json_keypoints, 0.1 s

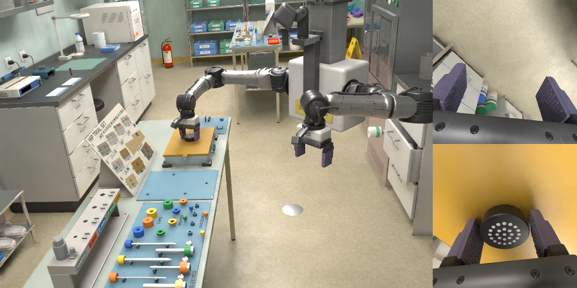R 457 -441 77, 0 0 -100, 45 -89 0, 63. L 525 358 264, 0 0 -100, 0 -100 0, 94. Base. Camera 1450 1110 864, -54 -73 -42, -78 62 -8
{"right": {"points": [457.1, -441.6, 196.9, 438.4, -404.0, 77.0, 475.6, -478.5, 76.8]}, "left": {"points": [525.1, 358.2, 383.8, 525.0, 301.2, 263.8, 525.0, 415.2, 263.8]}, "base": [0.0, 0.0, 0.000]}

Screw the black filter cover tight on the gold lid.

{"right": {"points": [457.4, -441.4, 197.5, 423.5, -416.7, 77.6, 491.0, -465.4, 77.3]}, "left": {"points": [524.9, 358.4, 383.8, 524.9, 301.3, 263.9, 524.9, 415.3, 263.8]}, "base": [0.1, 0.1, 0.000]}
